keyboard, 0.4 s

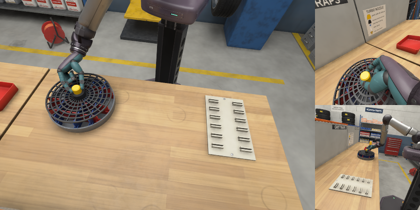R -290 516 434, 35 65 -67, -88 0 -47, 13, tips 16 27 124, 16 65 125, 7 45 62, -10 43 56, -22 42 51. Base. Camera 630, 4 82 58, 100 -5 0

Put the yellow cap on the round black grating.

> z11 thumb -2 -30 6 index -3 29 7 middle 0 0 2 ring 0 0 2 little 0 -1 1
